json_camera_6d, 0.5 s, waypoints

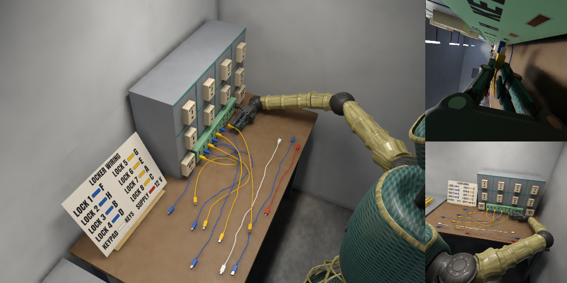R 124 -84 1801, -56 59 -58, 1 70 71, 14. Base. Camera 1265, 0 -71 -71
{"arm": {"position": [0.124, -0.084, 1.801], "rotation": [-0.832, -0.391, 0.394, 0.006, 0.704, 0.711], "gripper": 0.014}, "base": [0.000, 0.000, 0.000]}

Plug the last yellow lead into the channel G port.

{"arm": {"position": [0.110, -0.087, 1.804], "rotation": [-0.832, -0.391, 0.394, 0.006, 0.704, 0.711], "gripper": 0.000}, "base": [0.000, 0.000, 0.000]}
